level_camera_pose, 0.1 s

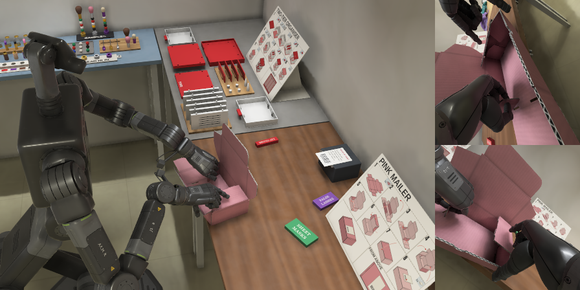R -6 1210 1118, 37 92 15, 85 -40 34, 70, tips 15 -10 123, 16 105 124, 6 44 74, -10 40 66, -22 39 60. L -7 1263 1314, 42 83 36, -65 0 76, 0, tips 16 -36 107, 19 -50 108, 6 -46 62, -10 -43 56, -22 -42 51. Base. Camera 2088, 1 65 76, 100 -1 0
R499803529537592515585460534070t500500500i500500500m500500500r500500500l500500500 L498816578542583536435500576000t500500500i500500500m500500500r500500500l500500500 B500500500

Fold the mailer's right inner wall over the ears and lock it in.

R500803529537592514586460532071m499500500 L498818578541584536436499576000t504480488i504517488m500501501
